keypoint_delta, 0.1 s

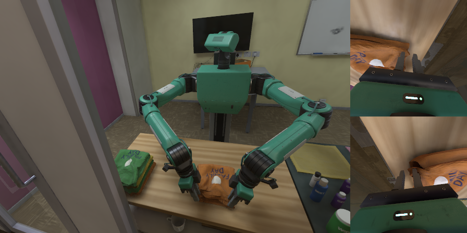R 45 615 441, 30 94 -15, 27 6 96, 22. L 176 610 406, -34 94 3, -28 -7 -96, 22. Base. Camera 1458, -3 48 88, 100 7 0

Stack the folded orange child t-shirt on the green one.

R500486501500498497500499497 L500485500500501499500501499 B500500500
